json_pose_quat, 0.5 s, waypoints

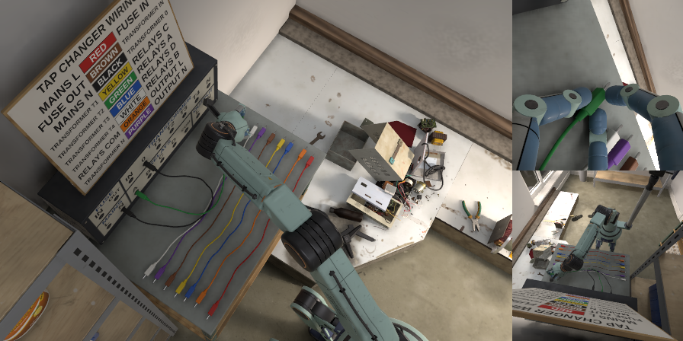R 634 -346 18, 13 -69 -71, -79 -50 34, 16, tips 0 -15 146, 15 9 146, -14 8 146. Base. Camera 298 244 1246, 16 -36 -92, -84 -54 7
{"arm": {"position": [0.634, -0.346, 0.018], "rotation": [0.307, 0.839, -0.392, 0.220], "gripper": 0.016, "thumb": [0.000, -0.015, 0.146], "index": [0.015, 0.009, 0.146], "middle": [-0.014, 0.008, 0.146]}, "base": [0.000, 0.000, 0.000]}

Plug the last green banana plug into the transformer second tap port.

{"arm": {"position": [0.634, -0.347, 0.017], "rotation": [0.308, 0.839, -0.392, 0.218], "gripper": 0.000, "thumb": [0.000, -0.005, 0.142], "index": [0.001, 0.001, 0.140], "middle": [-0.001, 0.000, 0.139]}}
